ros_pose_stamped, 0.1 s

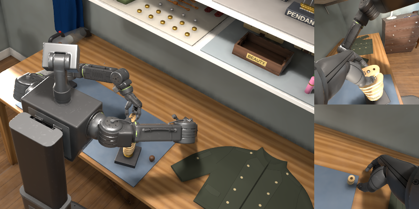R 604 -346 89, 13 35 -93, 94 -34 0, 25, tips 13 14 104, 13 65 105, 6 37 62, -9 34 56, -18 33 50. L 334 -164 304, -47 -12 -87, -26 97 0, 16, tips 14 -20 104, 13 -60 105, 5 -38 52, -8 -36 47, -18 -35 42. Base. Camera -753 -721 1596, 67 27 -70, 47 -87 11
right_pose: {position: {x: 0.6042, y: -0.3457, z: 0.0886}, orientation: {x: -0.805, y: -0.563, z: -0.155, w: 0.109}}
right_gripper: {position: 0.0248}
right_thumb: {thumb_x: 0.0127, thumb_y: 0.0136, thumb_z: 0.1045}
right_index: {index_x: 0.0128, index_y: 0.0652, index_z: 0.1054}
right_middle: {middle_x: 0.0056, middle_y: 0.0368, middle_z: 0.0618}
right_ring: {ring_x: -0.0087, ring_y: 0.0338, ring_z: 0.0556}
right_little: {little_x: -0.0181, little_y: 0.0328, little_z: 0.0499}
left_pose: {position: {x: 0.3344, y: -0.1636, z: 0.3044}, orientation: {x: 0.126, y: -0.960, z: 0.032, w: 0.249}}
left_gripper: {position: 0.0164}
left_thumb: {thumb_x: 0.0136, thumb_y: -0.0197, thumb_z: 0.1038}
left_index: {index_x: 0.0130, index_y: -0.0597, index_z: 0.1049}
left_middle: {middle_x: 0.0053, middle_y: -0.0378, middle_z: 0.0524}
left_ring: {ring_x: -0.0081, ring_y: -0.0356, ring_z: 0.0468}
left_little: {little_x: -0.0181, little_y: -0.0353, little_z: 0.0422}
base: {forward: 0.0000, left: 0.0000, turn_left: 0.000}

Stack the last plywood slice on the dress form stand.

right_pose: {position: {x: 0.6042, y: -0.3459, z: 0.0885}, orientation: {x: -0.805, y: -0.563, z: -0.156, w: 0.109}}
right_thumb: {thumb_x: 0.0131, thumb_y: 0.0138, thumb_z: 0.1045}
right_index: {index_x: 0.0128, index_y: 0.0653, index_z: 0.1054}
right_middle: {middle_x: 0.0056, middle_y: 0.0366, middle_z: 0.0614}
right_ring: {ring_x: -0.0086, ring_y: 0.0339, ring_z: 0.0559}
right_little: {little_x: -0.0174, little_y: 0.0328, little_z: 0.0492}
left_pose: {position: {x: 0.3347, y: -0.1637, z: 0.2977}, orientation: {x: 0.126, y: -0.960, z: 0.032, w: 0.249}}
left_gripper: {position: 0.0012}
left_thumb: {thumb_x: 0.0144, thumb_y: -0.0286, thumb_z: 0.1020}
left_index: {index_x: 0.0140, index_y: -0.0510, index_z: 0.1030}
left_middle: {middle_x: 0.0053, middle_y: -0.0376, middle_z: 0.0528}
left_ring: {ring_x: -0.0082, ring_y: -0.0358, ring_z: 0.0466}
left_little: {little_x: -0.0177, little_y: -0.0353, little_z: 0.0421}
base: {forward: 0.0000, left: 0.0001, turn_left: 0.000}
